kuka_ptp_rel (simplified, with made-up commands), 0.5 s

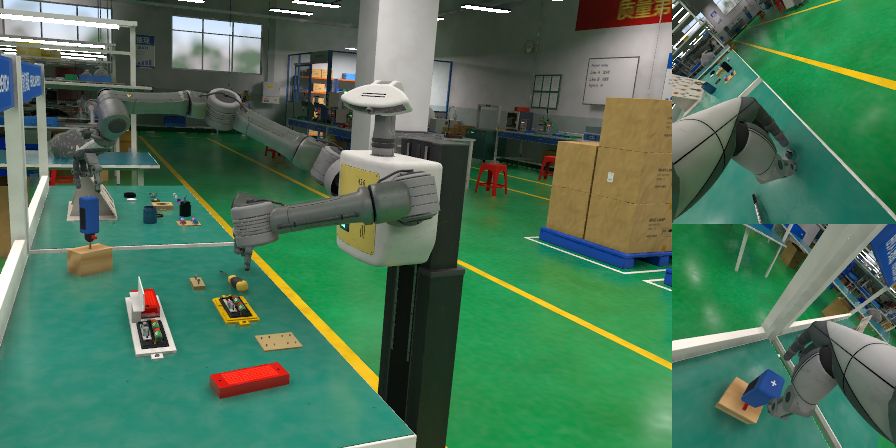R joints 108 63 -112 55 -92 74 -108, 768 -471 260, 0 0 -100, 51 -86 0, 45, tips 12 9 134, 16 93 135, 7 47 80, -11 43 71. L joints 84 -6 -84 98 63 -49 22, 310 -361 22, 0 0 -100, 24 97 0, 13, tips 15 -30 134, 17 -71 135, 6 -47 80, -11 -44 71. Torso joints 634. Base. Camera 882 1393 568, -44 -87 -21, -90 43 6

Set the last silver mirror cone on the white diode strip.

R: PTP_REL {A1 -0.08, A2 -0.01, A3 -0.02, A4 0.04, A5 -0.02, A6 -0.08, A7 0.08}
R: GRIP(44.4)
L: PTP_REL {A1 1.47, A2 0.18, A3 -1.82, A4 -0.27, A5 0.24, A6 2.44, A7 1.15}
L: GRIP(1.2)
L: SET_thumb({thumb_x 1.2, thumb_y -7.2, thumb_z -0.3})
L: SET_index({index_x 1.1, index_y 8.1, index_z 0.5})
L: SET_ring({ring_x 0.0, ring_y 1.1, ring_z 0.0})
SET_torso({t1 1.0})
